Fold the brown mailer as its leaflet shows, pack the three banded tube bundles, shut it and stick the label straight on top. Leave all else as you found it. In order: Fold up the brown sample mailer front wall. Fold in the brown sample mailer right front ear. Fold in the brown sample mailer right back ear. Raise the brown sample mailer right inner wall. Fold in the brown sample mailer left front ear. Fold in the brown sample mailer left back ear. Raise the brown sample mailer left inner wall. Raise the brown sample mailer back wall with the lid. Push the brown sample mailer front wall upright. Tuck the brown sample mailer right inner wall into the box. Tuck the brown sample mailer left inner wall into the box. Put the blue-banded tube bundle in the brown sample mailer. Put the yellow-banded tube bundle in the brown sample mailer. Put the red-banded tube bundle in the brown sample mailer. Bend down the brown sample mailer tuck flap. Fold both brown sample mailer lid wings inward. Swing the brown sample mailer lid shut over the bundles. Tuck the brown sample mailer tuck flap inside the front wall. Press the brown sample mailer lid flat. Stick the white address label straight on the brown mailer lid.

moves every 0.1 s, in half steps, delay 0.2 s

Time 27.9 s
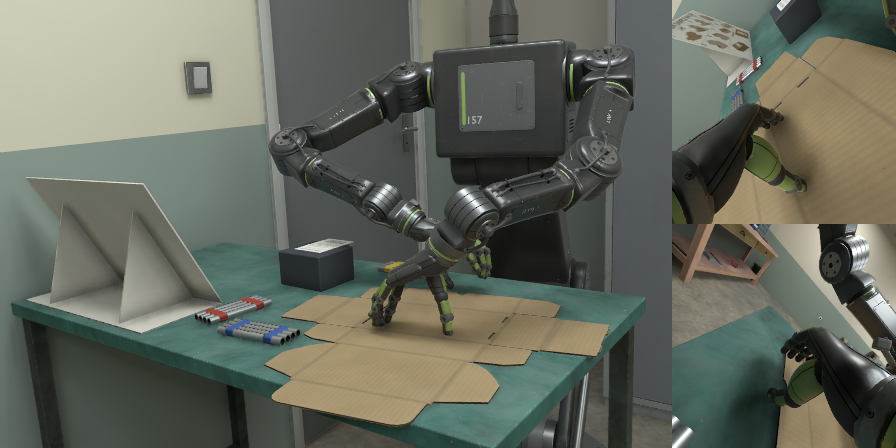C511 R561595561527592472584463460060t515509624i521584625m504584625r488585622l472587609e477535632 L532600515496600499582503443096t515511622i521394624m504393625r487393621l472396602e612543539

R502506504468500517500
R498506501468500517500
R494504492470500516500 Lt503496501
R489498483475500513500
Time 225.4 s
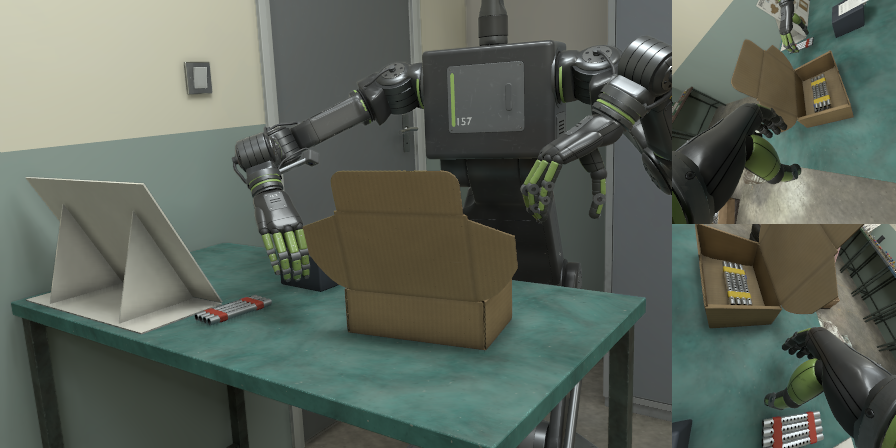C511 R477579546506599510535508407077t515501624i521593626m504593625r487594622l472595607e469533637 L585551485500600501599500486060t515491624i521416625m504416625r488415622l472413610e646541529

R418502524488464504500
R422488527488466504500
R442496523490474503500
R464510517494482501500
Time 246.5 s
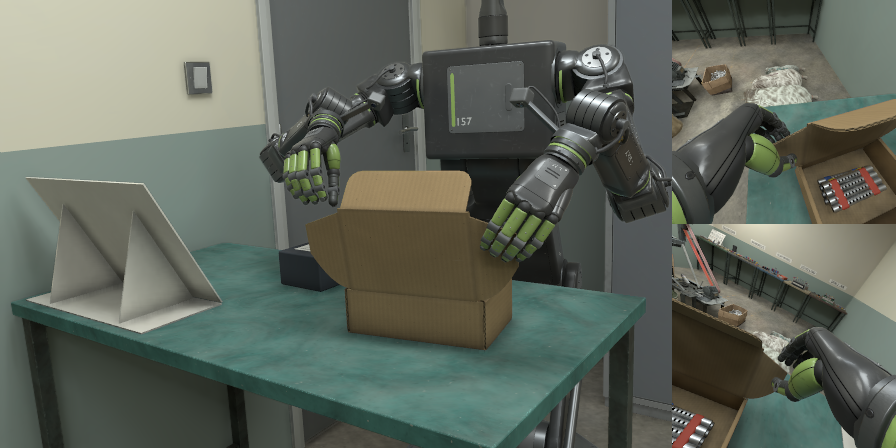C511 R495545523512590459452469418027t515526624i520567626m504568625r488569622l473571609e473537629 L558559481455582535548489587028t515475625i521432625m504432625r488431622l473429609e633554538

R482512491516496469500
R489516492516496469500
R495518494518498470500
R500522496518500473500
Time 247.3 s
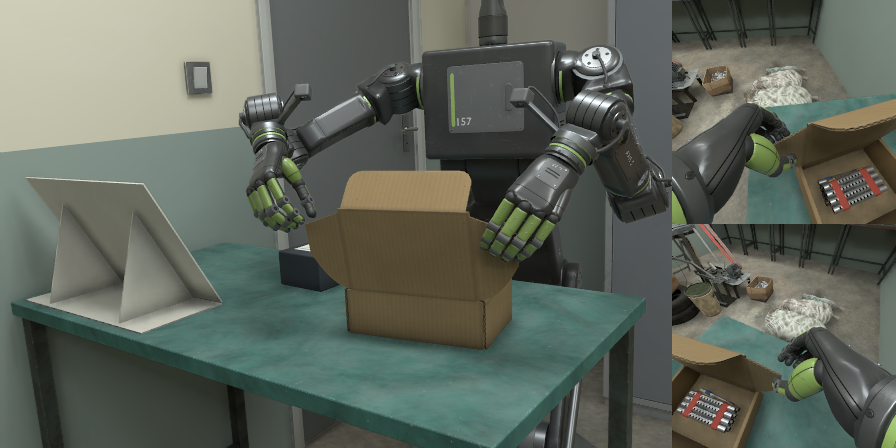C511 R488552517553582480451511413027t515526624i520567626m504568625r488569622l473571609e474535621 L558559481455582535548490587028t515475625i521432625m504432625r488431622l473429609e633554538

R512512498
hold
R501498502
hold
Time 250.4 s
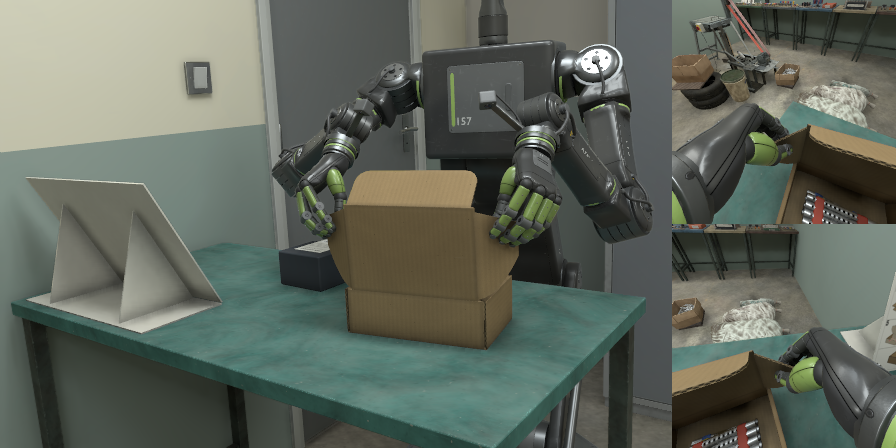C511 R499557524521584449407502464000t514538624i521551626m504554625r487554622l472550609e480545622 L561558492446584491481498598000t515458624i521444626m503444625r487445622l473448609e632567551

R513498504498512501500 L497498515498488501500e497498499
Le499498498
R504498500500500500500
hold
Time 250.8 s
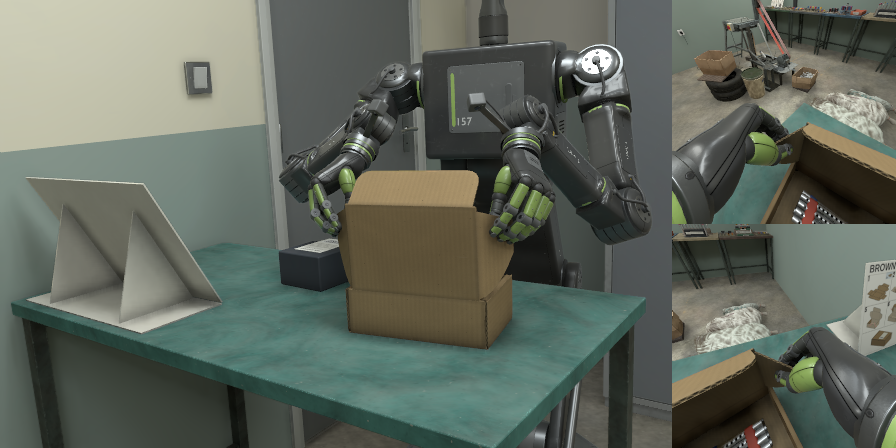C511 R502557525513583445403500477000t514539624i520552626m504553625r487553622l472550609e484548618 L561558494447583481467500594000t515458624i521444626m504445625r488446622l473448609e632567552

R507498501t502508497i500493497r500498499 Lt501492498i500507498m500503499
R514500502500502500500t501503499i500498499m500499500r500499500 L493500513500498500500t500497499i500502499m500501499e498498496
R523500501500504500500t500499500i500501500m500501500r500501500l500501500 L489500522500496500500t500501500i500499500m500499500r500499500l500499500e497496495
R530502502502504499500t500496500i499503500m500504500r500504500l500504500 L484502526500496500500t500504500i500498500m500497500r500496500l500496500e496494493
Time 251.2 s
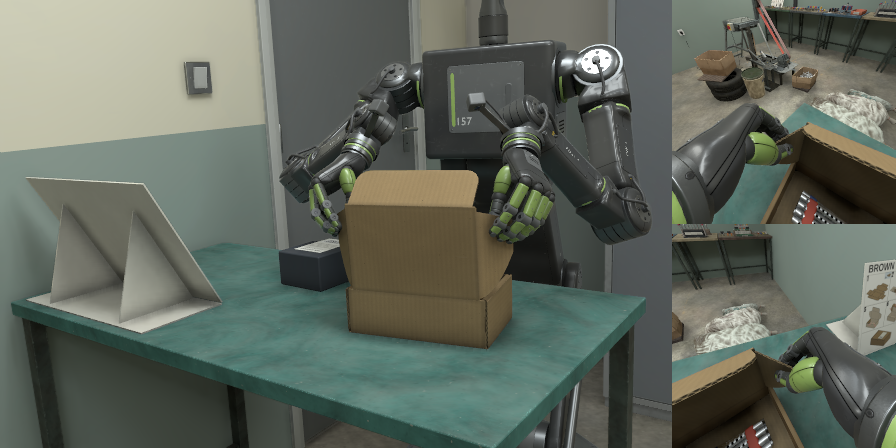C511 R502557525512583445402500478000t514539624i521552626m504553625r487553622l472550609e485548618 L561558495447583481466500594000t515458625i521443626m504445625r488446622l473448609e632567552

R535502498502504499500t500494500i499504500m500506500r500506500l499505500 L478502527502496499500t500506500i500497499m500495500r500494500l500494500e488496495
R536502491500502500500t500492500i500513500m500510500r500511500l499515500 L473504525t500512500i500493499m500491500r500491500l500490500e486492491
R535502484i501511499m500507500l500512500 L468504521i500495498m500494500r500492500e490488485
R528502484i501505497 L471502513502504499500r500495500l500493500e491488487
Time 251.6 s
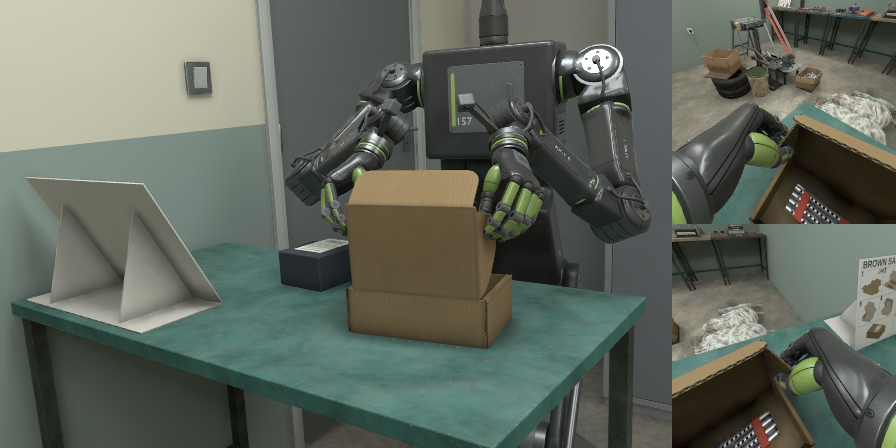C511 R508557525510583445402500482010t514534624i520561627m504558625r487557622l472554609e488549614 L558558500448583478462501592010t515462625i521435627m504441625r488442621l473443609e631566551

R521500484502496499500t501498500l501504500 L475502508i499504498l500495500
R513500491i501495498m500500501 L484500508500504500500i500508498
Ri501493499 Lt499498500i500508499
Ri501491499 Lt499497499i501502499
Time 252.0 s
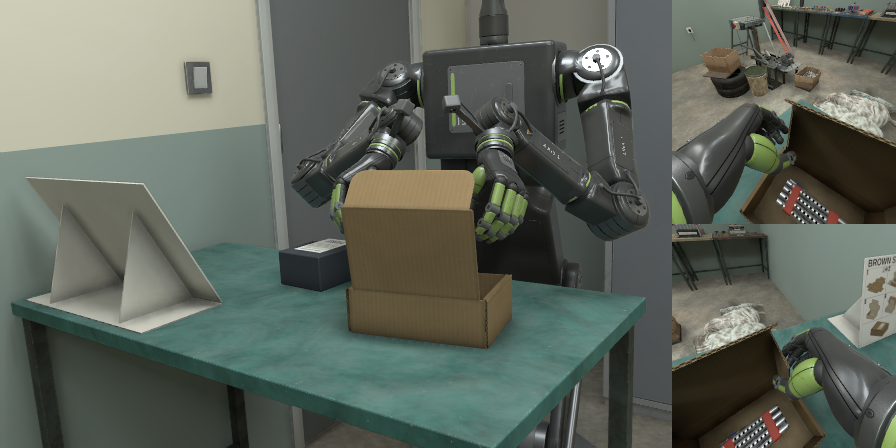C511 R512558522510583445402500482023t515530624i521573625m504564625r487565622l472566609e491550610 L553558501448583478462500593027t516471625i520423626m504436625r488435621l473434609e629564549

Ri500490499 L494500505t500492498i501504499m500502499
Ri500489499 Lt500489497i501507499m500503499
Ri500489499 Lt500490497i501509499
R495498507500492500500t500486500i500505499m500514499r500510500l500513500 L508498498502510499500t500495499i501509500m500499500r500499500l499498500
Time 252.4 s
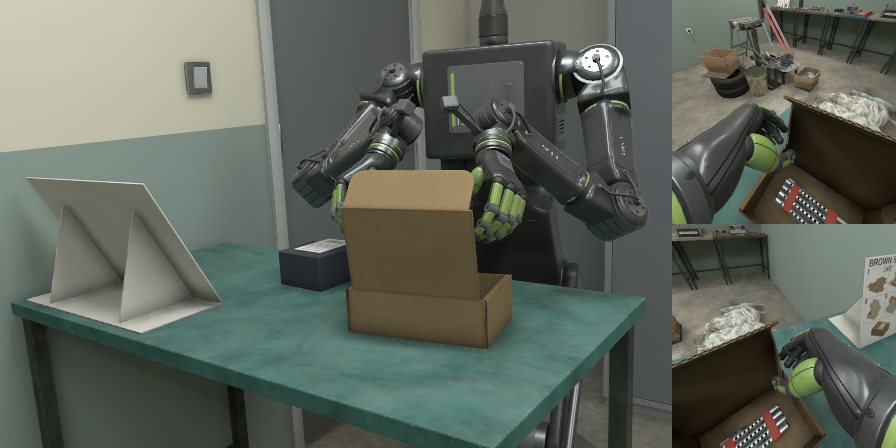C511 R512558522510583445402500482022t515529624i521569625m504564626r487565622l472567609e491550609 L553558502448583478462501593023t516467624i520421625m504437625r488435621l473434609e628564549

R478496523500482500500t499477500i500514499m500517500r500517500l499518500 L530496493502520499500t500509501i501504500m500490501r500491501l499491501
R464486534500472500500i500518499m500515500l500515500e446484562 L547486487500528500500t499524502i501496500m500482501r500488501l500484501
R454472537500466500500t500491500i500515499m500509500r500511500l501507500e437470571 L554472483500534500500t499527502i500491500r500484500l500483500
R457460534502462499500t500499500i500505500m500505500l501504500 L552460482500538500500m500487500
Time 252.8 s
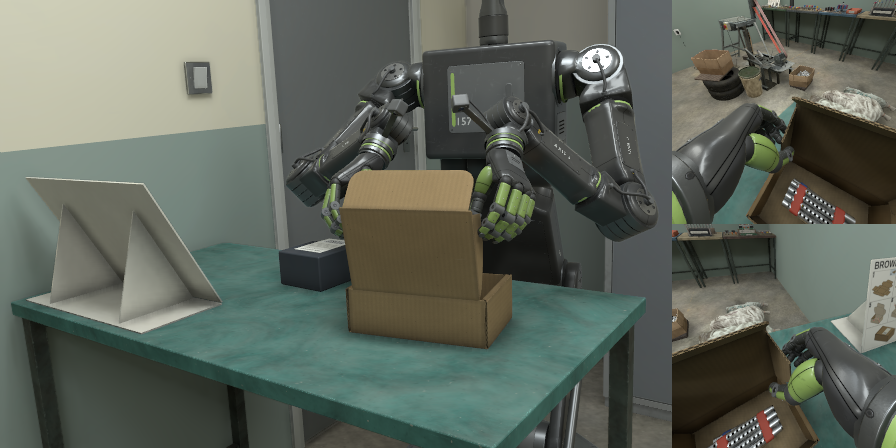C511 R509557525515583446404500473049t515513624i521577625m504578625r487577622l472581610e488550613 L557558500447583484471500596024t516467623i521424626m504432625r488430622l472427610e632564549

R463454528502462499500i500500501 L545454483500538500500t500509500r500492499
R470464520500462500500 L533462485499538498500
R476482510503462501500 L519478488495538496500
R479500504504462503500 L507494492495538494500
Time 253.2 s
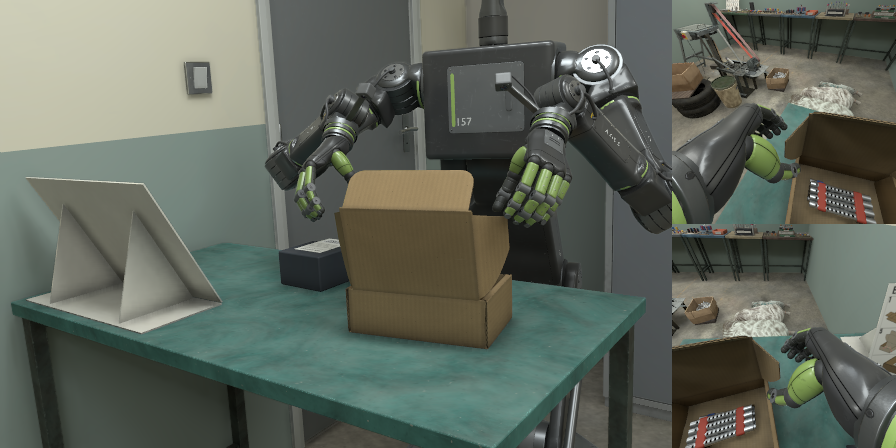C511 R501549532529583453415500448061t515509624i521585625m504584625r487585622l473587610e476542628 L567549497444583499499500600059t515490625i521416626m504417625r488416622l472414610e647561544

R481508498505464504500 L502504495495536494500
R484514495504464507500 L499506494493536495500
R488512490502462508500 L497504495491536496500
R493510486500464509500 L498504496490534494500
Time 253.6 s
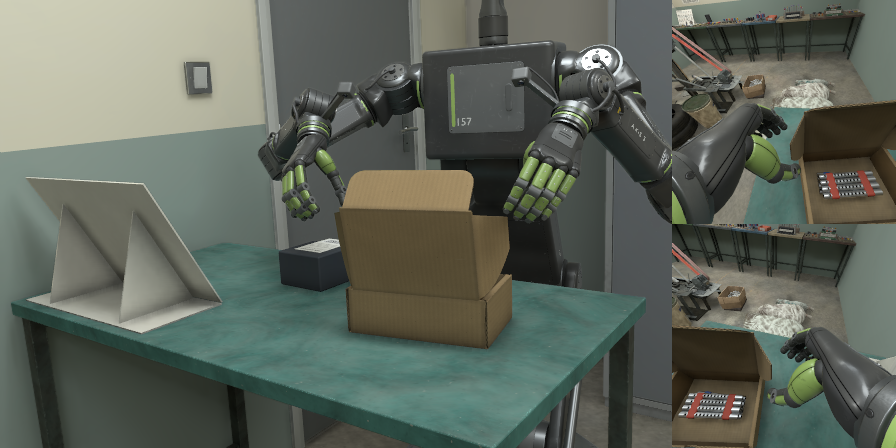C511 R496549532539585465433500425061t515509624i521585625m504584625r487585622l473587610e472537635 L568549496450586511527503596060t515490625i521416626m504416625r488415621l472413610e653556541

R495508482496464509500 L498502496492534493500
R499508480494464510500 L497500495490536494500
R503508480492464511500 L494500492488536495500
R506506481492464511500 L492502488488534495500
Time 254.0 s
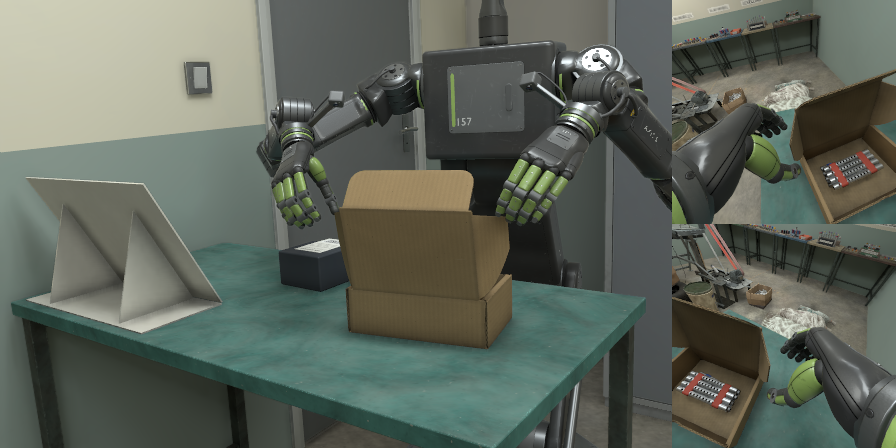C511 R495552529541588476457496410061t515509624i521585625m504584625r487585622l473587610e471536635 L568550494457589518552508585060t515490625i521416626m504416625r488415621l472413610e656553539

R506506481492464511500 L487504484487534496500
R509504482492464511500 L483502484484534499500
R511498483490464512500 L479502486482534500500
R512492485489466513500 L478500491483534502500
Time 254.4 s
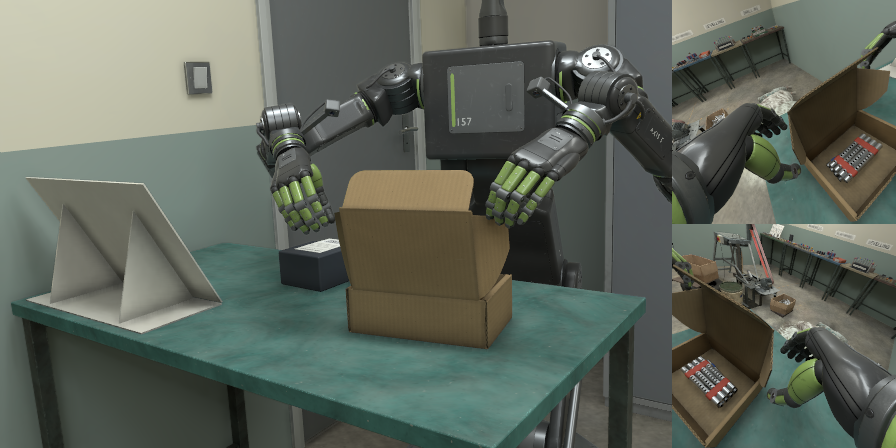C511 R495554525540590482483488402061t515509624i521585625m504584625r487585622l473587610e472536630 L565551491466592520573513567060t515490625i521416626m504416625r488415621l472413610e654549535

R512488485489466514500 L476498497485534501500
R513488486488468515500 L476498501486536503500
R514488488487468514500 L474500502487536505500
R511498490488472511500 L478510505488530504500i502498500
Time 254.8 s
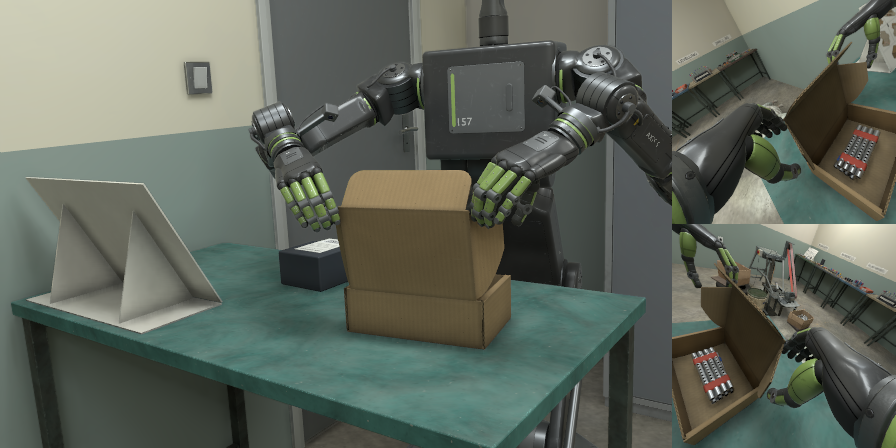C511 R498553521535593485511480403060t515509624i521585625m504584625r487585622l473587610e474536624 L561552489469594517588520544059t515490625i520417625m504416625r488415621l472413610e649547533

R510512493488478508500e508502485 L480522506490524503500
R505518497494486505500 L488524506495516503500i502497500
L496512505
hold
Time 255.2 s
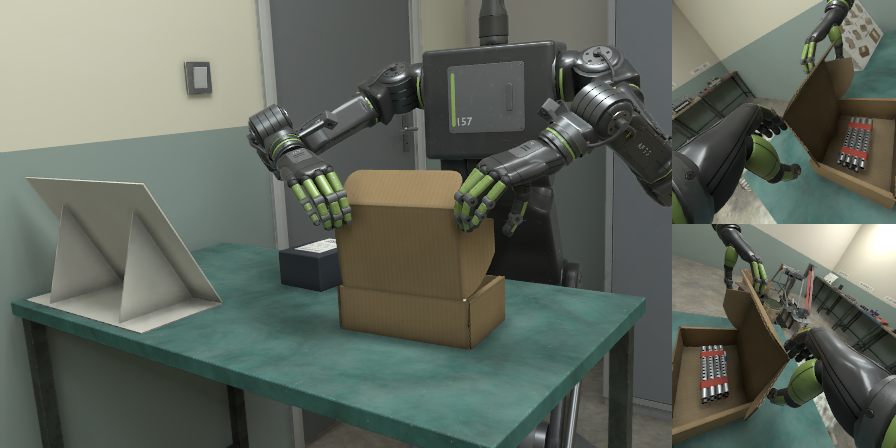C511 R500555518530594484531474408060t515509624i521585625m504584625r487585622l473587610e475536620 L556555489470594516594526523060t515491624i521416625m504416625r488415621l472413610e644546531

hold
hold
R501498506 L497498499
R502498508498504501500 L491498496
R503496510498506501500 L486498494
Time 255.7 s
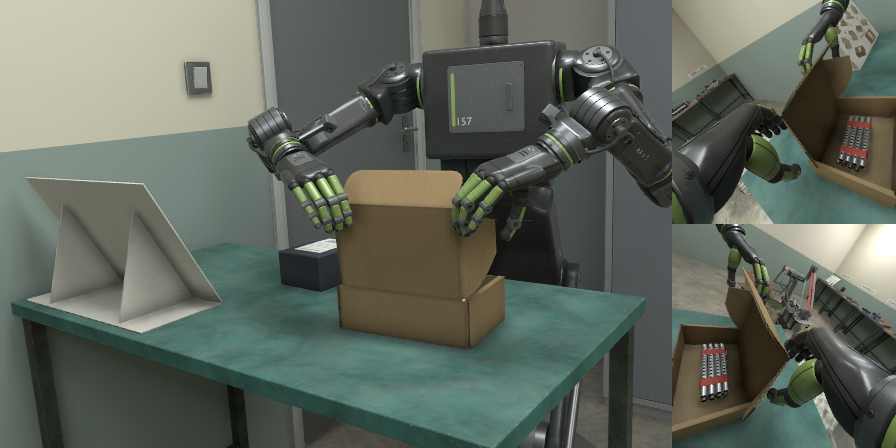C511 R500555518530594484532474409060t515509624i521585625m504584625r487585622l473587610e476536620 L556556489470594517594526522060t515491624i521415625m504416625r488415621l472413610e643546532

R502496512500506500500 L483496498498502501500
R502496512500506500500 L481494507498506501500i499501500
R504496512500506500500 L477494521500510500500
R511496508500506500500t501501500 L474496529500510500500
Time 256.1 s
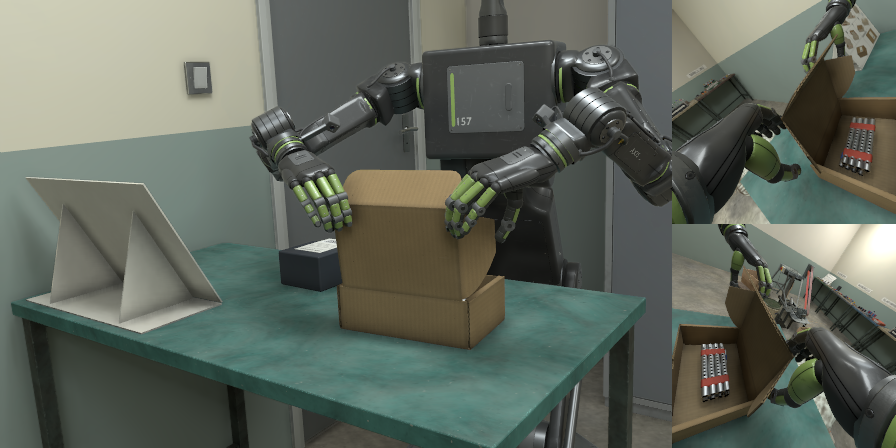C511 R500555520529594482529474408060t514509624i521585625m504584625r487585622l473587610e475536622 L553556488470594517594526521061t515491624i522414625m504416625r488415621l472413610e640545531

R519496506 L475496533
R531500504498502501500 L479498538496504502500
R540504504495502503500t502501500 L485502541495502503500i500501500
R541508515488500508500t502501500 L498508544490500507500
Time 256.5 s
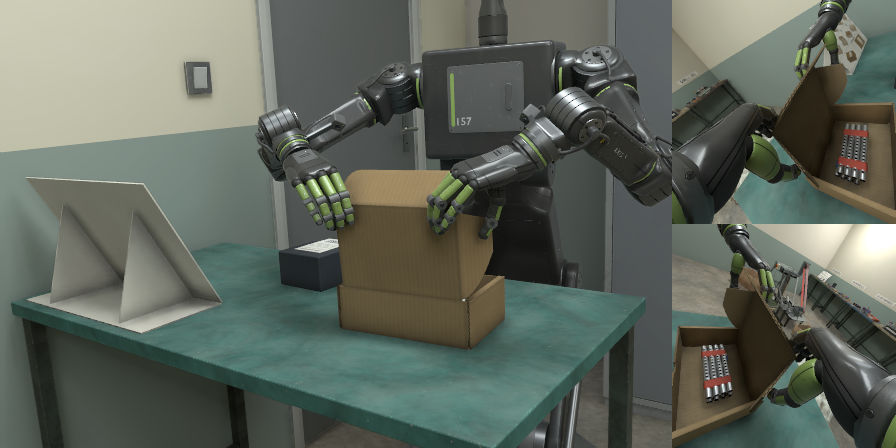C511 R502555521528594481525474407060t514509624i521585625m504584625r487585622l473587610e474536625 L547555493471594518595526515061t515492624i521415625m504416625r488415621l472413610e636545531

R538512525483500511500 L510514542483500511500r500504500l500503500
R533518533480500513500t502502500 L519518542480500513500t501494500i500503500m500502500r500506500l500505500
R528522537478500514500 L523522540477500516500t501489500i500505500m500503500
R524526537476500515500 L526526536477500516500t502491500i500504500
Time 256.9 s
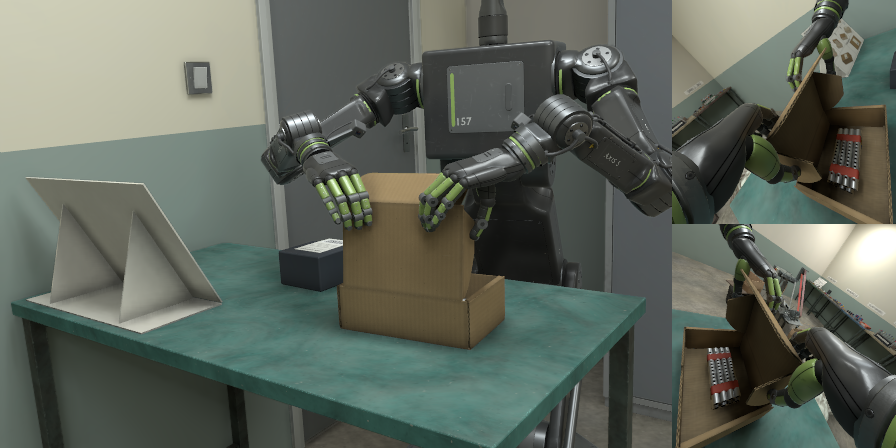C511 R510557524523594474526468409061t515508624i521585625m504584625r487585622l473587610e474539629 L546557502467594511594532512062t514493624i521416625m504416625r488416621l472414610e641551535

R523528535474500516500t502502501 L525530535477502516500t501494500i500504500m500503500r500503500l500503500
R519532533474500516500 L525534530475502517500t500497500r500504500l500504500
R517534532476500515500i499499500 L525536526475500517500t500499500
R512530528480500513500t502502500 L522532520480500513500i501502500
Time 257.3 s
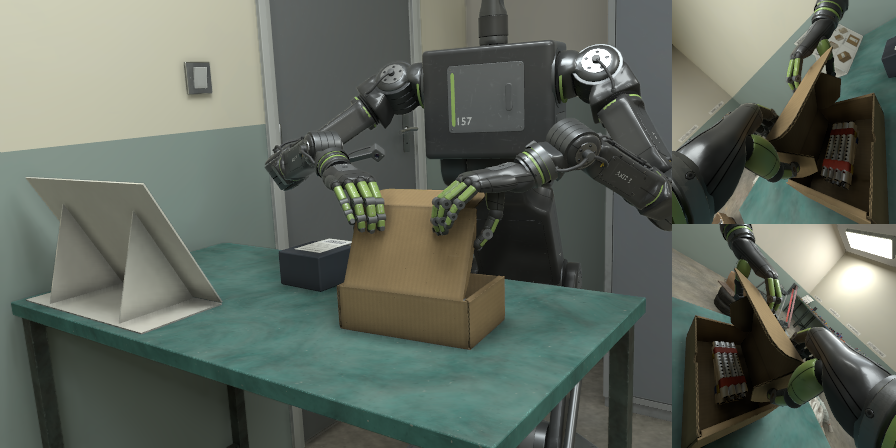C511 R514562531512589457531455416061t515509624i521585625m504584625r487585622l473587610e475545641 L551563509456589494589545505054t514487624i521417625m504419625r488421621l472419610e653560545

R508524520483500511500i500498500 L516526514482500509500t501500500
R506514511490500507500t501502500m500499500r500495500l500494500 L510516506489500506500t501500500
R503504505t500506500i500495500m500498500 Li500502500
Rt500507499
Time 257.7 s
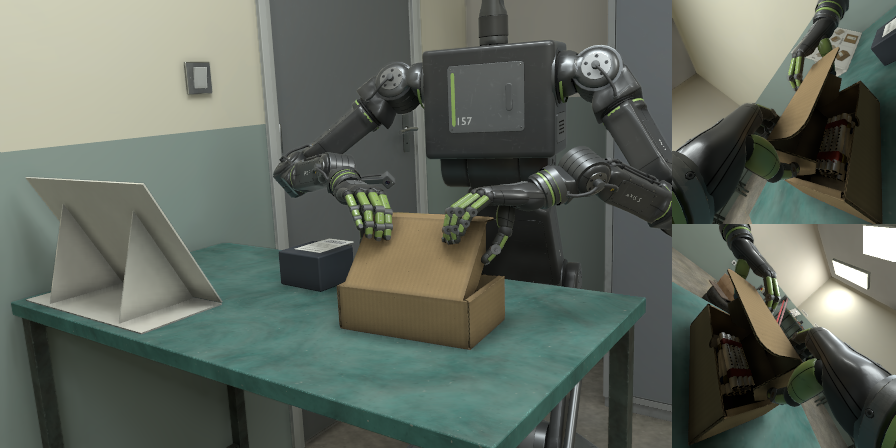C511 R517569536503582443536446424060t515510625i521585625m504584625r487585622l473587610e478550652 L555569513446582480584554497054t514488625i521417625m504420625r488424621l472422610e662566555

Rt500505500 L501500502
Ri500495500m500497500r500497500l500498500 Lt501500500
Rt501502500r500496500l500497500
Rt501501500i500496500 L502494495t501496500i500505500
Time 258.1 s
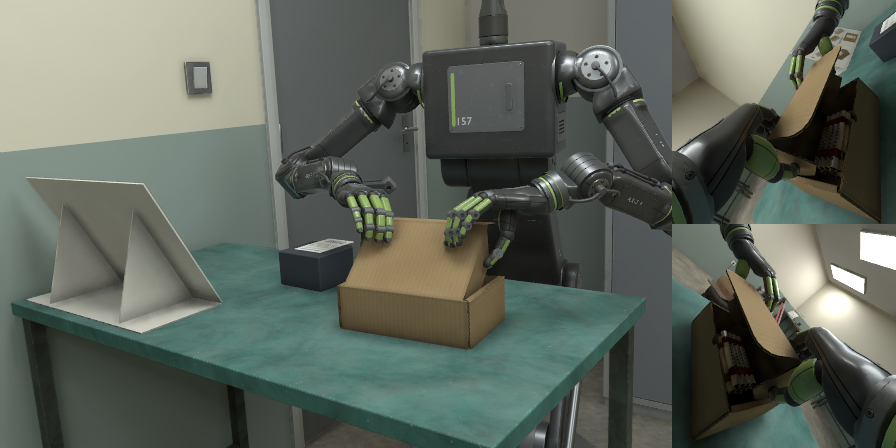C511 R517569537502581442537445425056t514512624i521584625m504583625r487580622l473581610e479551652 L555570513446581479584555496055t514489624i521417625m504420625r488424621l472422610e662566556

Rt501500500 L506482481t501491499i500507499m500502499
Ri501497500 L509468473502496499500t501488499i500507499m500503499
R503500501t501500500m500501500 L510454477502490495500t501489499
L514446493503484489500t501490499i500505500m500505500r500501500l500501500
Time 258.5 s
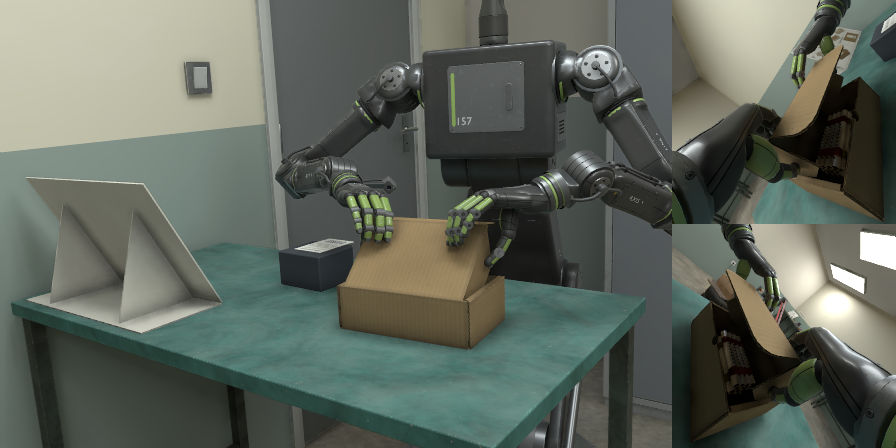C511 R517569537502581442537445425055t514512625i520584625m504580625r487576622l472578610e479551652 L556568511446582479584555496051t515487624i521421625m504421625r488424621l472422610e662565555

Rt501500500i500498500 L514456506505482488500t500502501i500500501m500500501l500499500
L508478507t499502501l500501500
Lt499505501i500500501m500501500
L501498502499500498500i500501500
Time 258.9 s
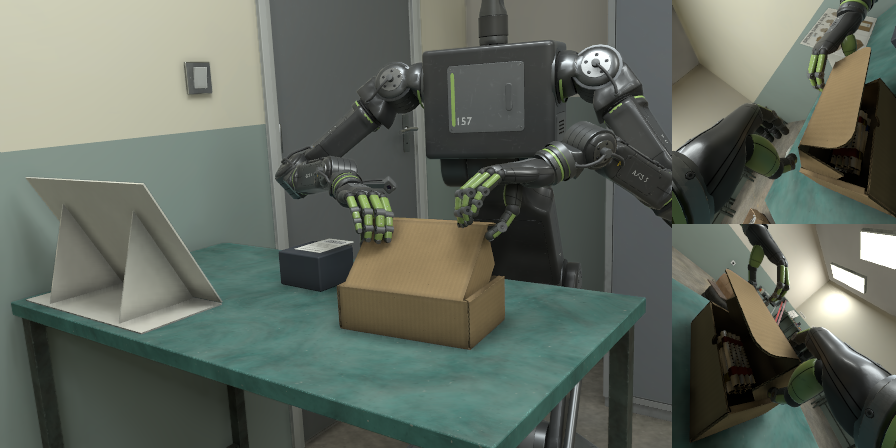C511 R517569537502581442537445425056t514511625i521584625m504581625r487576622l472578610e479551652 L558559509454585477587549506035t516475623i521427625m504425625r488425621l472423610e661562550

hold
Lm500501500
R501498502
L505492504501496497500
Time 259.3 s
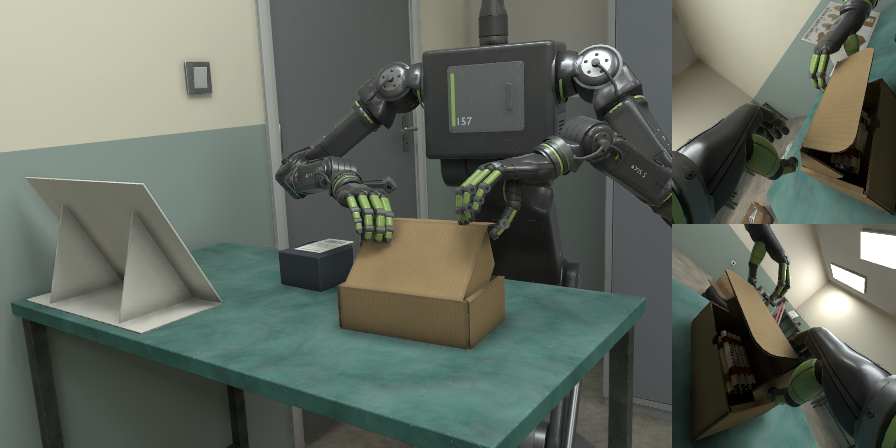C511 R517569537502582442537445425057t514510625i521584625m504581625r487576622l472578610e479551652 L559559509455586476588548507039t515480624i521426625m504426625r488425621l472423610e661562550

L509482509503490494500
L506470520506482490500
L499462532511474486500
L481468546512470485500
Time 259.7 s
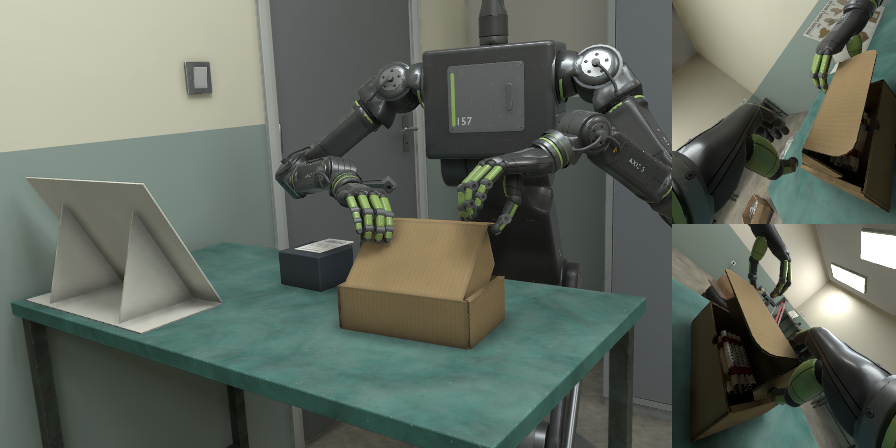C511 R517569537502582442537446425057t514510625i521584625m504581625r487576622l472578610e479551652 L560556510460588475589544513039t515480624i521426625m504426625r488425621l472423610e661562549

L462482553512468485500
L461494552513466486500
L472502546514466488500
L480512544514470488500
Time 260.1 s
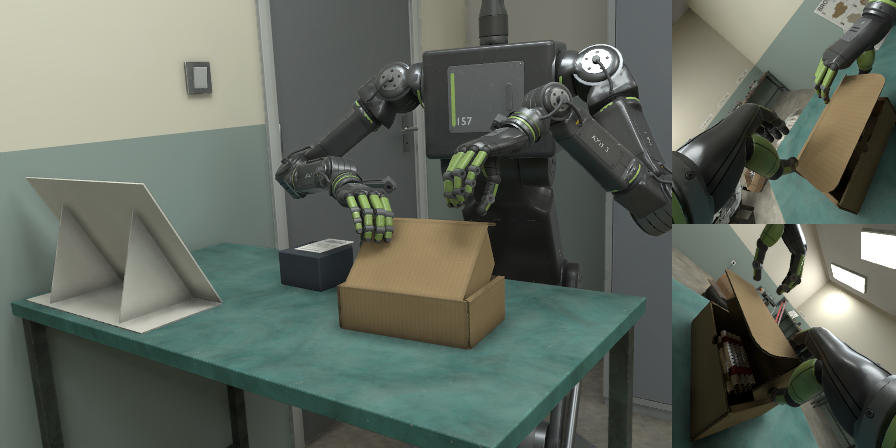C511 R517569537502582442537446425057t514510625i521584625m504581625r487576622l472578610e479551652 L555552520476594476587532537039t515480624i521426625m504426625r488425621l472423610e648562546

L481518546512474489500
L486520534508484494500
L496520513504494498500
L501516502
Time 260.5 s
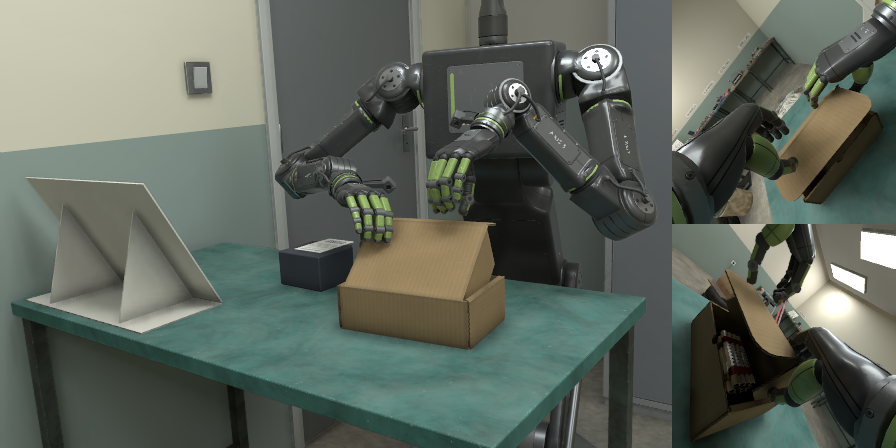C511 R516569537502582442537445425057t514510625i521584625m504581625r487576622l472578610e479551652 L550555530488598482579521557039t515480624i521426625m504426625r488425621l472423610e632564548

R504498500
L503500501
hold
R503498501
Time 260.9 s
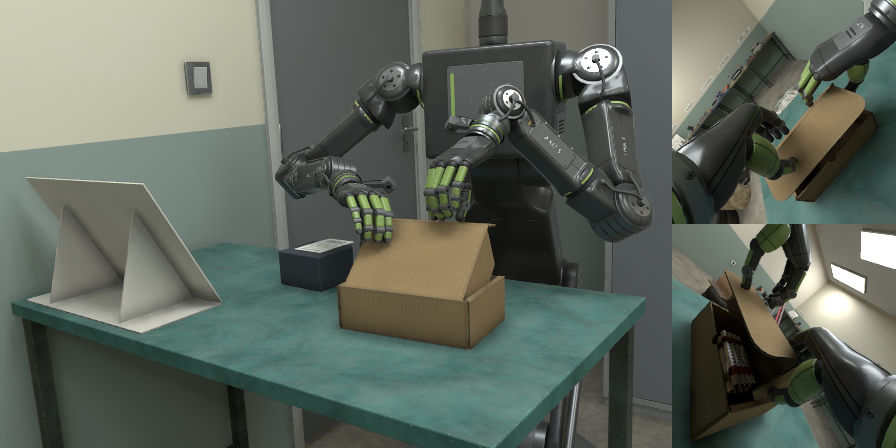C511 R517569537502582442537445425057t514510625i521584625m504581625r487576622l472578610e479551652 L550558530489598482579520559039t515480624i521426625m504426625r488425621l472423610e631565550

R493492499i500499500
R480482497t500499500i500501500
R475474491503498501500t500496500i500504500m500506500r500506500l500506500
R480472483508494503500t500484500i500516500m500518500r500522500l500517497
R489480474516490505500t500480499i500521499m500523500r500526500l500522494
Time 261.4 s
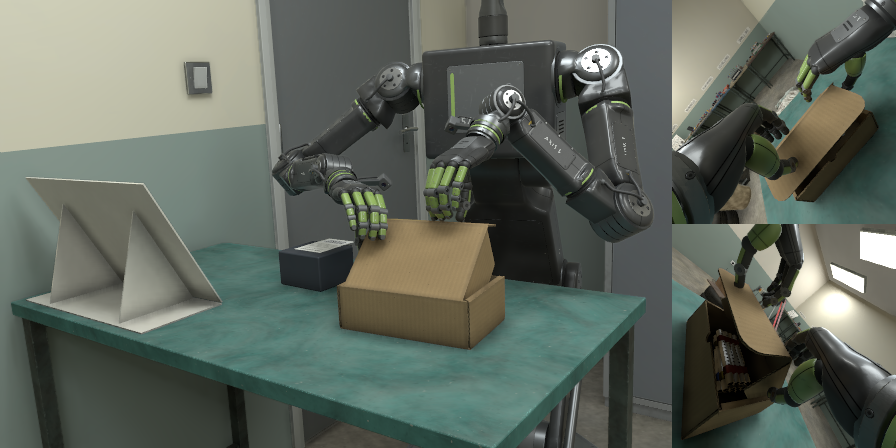C511 R514567536503582442537446425057t515510625i521584625m504581625r487576622l472578610e477549652 L550558530489598482579520558039t515480624i521426625m504426625r488425621l472423610e631565550

R500492469523484506500t500483498m500518499r500520499 Lt501500500
R503496462526478507500m500509499r500510499l500508496
R499496455526476507500r500505499l500505497
R500502448523476506500
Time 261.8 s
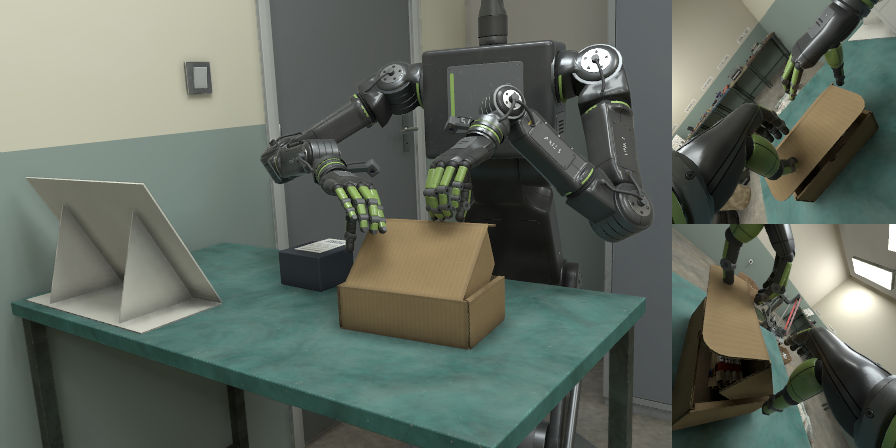C511 R511564530505589455546458422096t515489623i521605624m504605625r487603622l472601604e472540643 L550558530489598482579520558039t515480624i521426625m504426625r488425621l472423610e631565550

R506512443523478506500l500501500
R513520439524478508500
R518524439523476510500l499500500
R522530439523476510500l500501500
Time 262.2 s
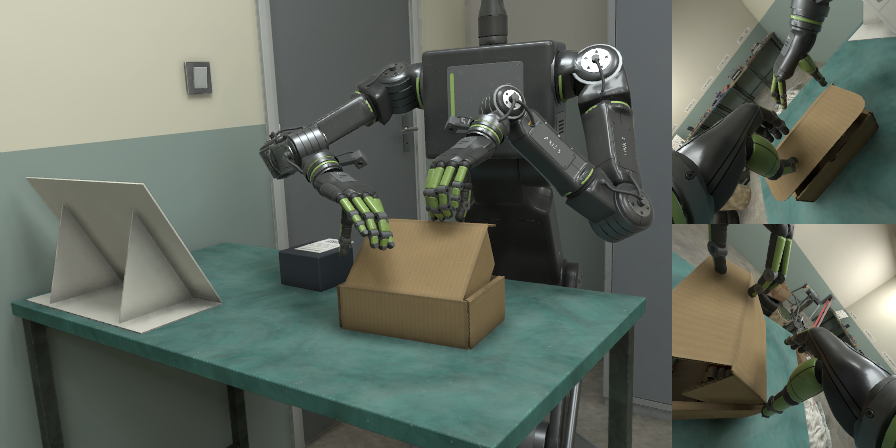C511 R512567519507596473561475425096t515488623i521606624m504606625r487606621l472604602e474535623 L550558530489598482579520558039t515480624i521426625m504426625r488425621l472423610e631565550

R530534440523478510500
R533538447521480510500
R532540454518482509500
R525544474513488507500
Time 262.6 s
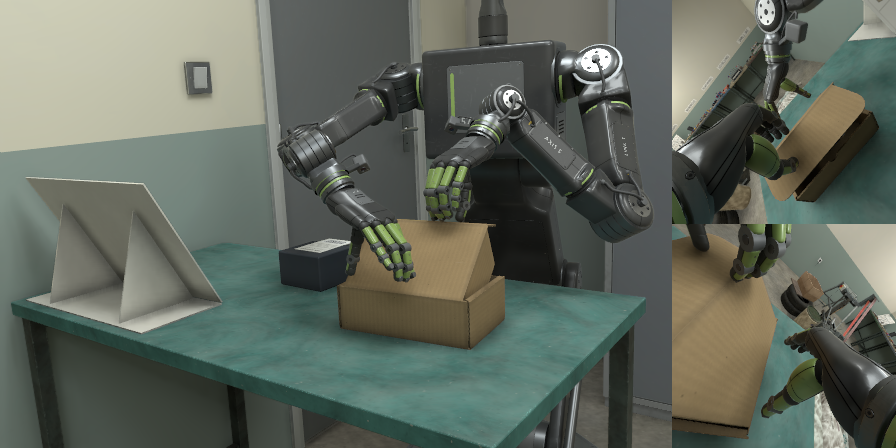C511 R517575506503600493575493435096t515488623i521606624m504606625r487606621l472604603e486532600 L550558530489598482579520558039t516480624i521426625m504426625r488425621l472423610e631565550

R512544496 Lt499500500
R504538512
R505524513
R506512511
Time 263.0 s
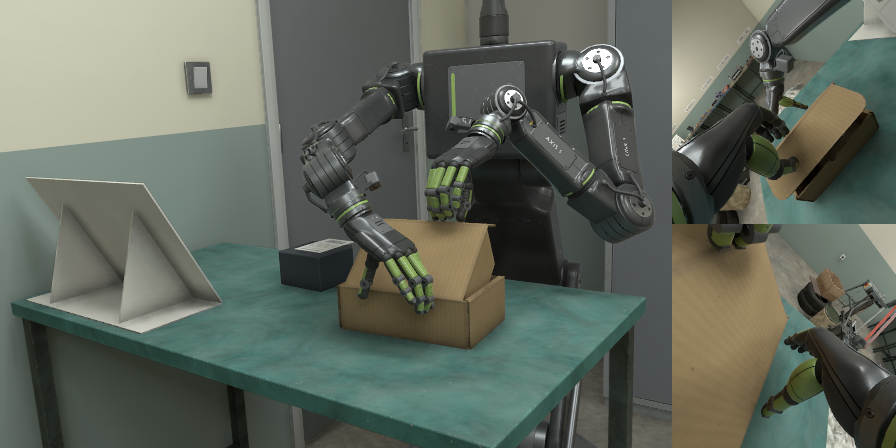C511 R522584501500600501580501441096t515488623i521606624m504606625r487607621l472603603e499530588 L550558530488598483579520558039t516480624i521426625m504426625r488425621l472423610e631565550

hold
hold
hold
hold
hold
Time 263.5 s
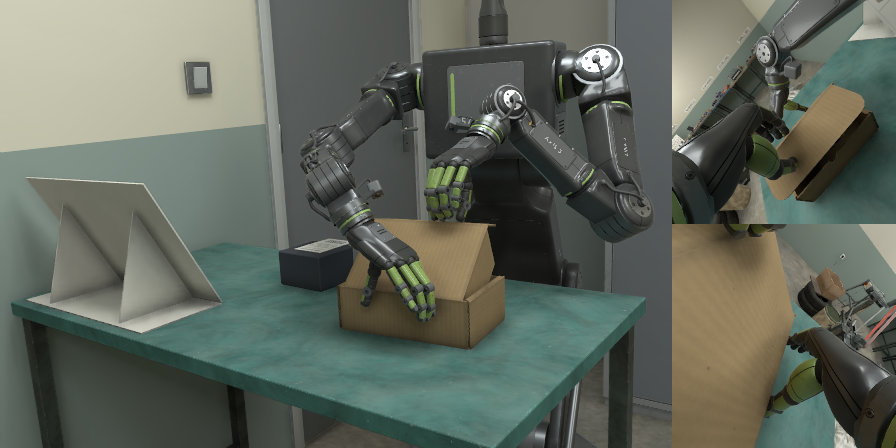C511 R523587503500600500580500440096t515488623i521606624m504606625r487607621l472603603e499533589 L550558530488598483579520558039t515480624i521426625m504426625r488425621l472423610e631565550

R498498501
hold
hold
L495502496498500501500
L490506489496502502500
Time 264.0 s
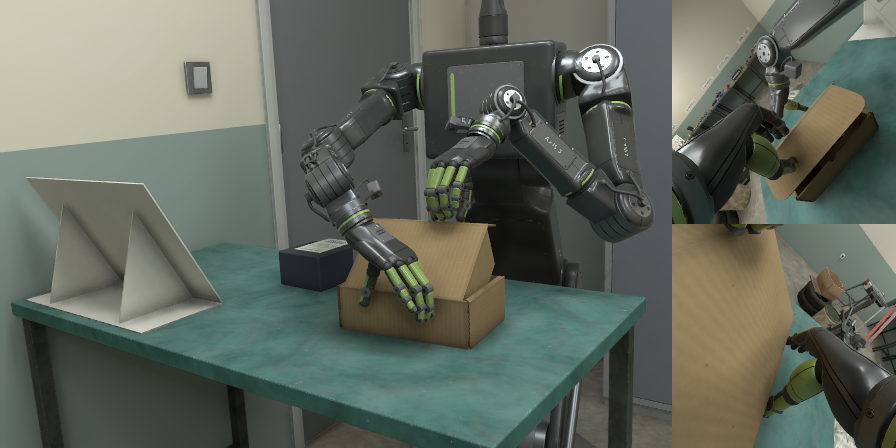C511 R522588503500600500580500440096t515488623i521606624m504606625r487607621l472603603e499533589 L550558530489598483579520558039t515480624i521426625m504426625r488425621l472423610e631565550

L488516486493502504500
L488524486492500506500
L490526485494500505500
L489526483495500503500
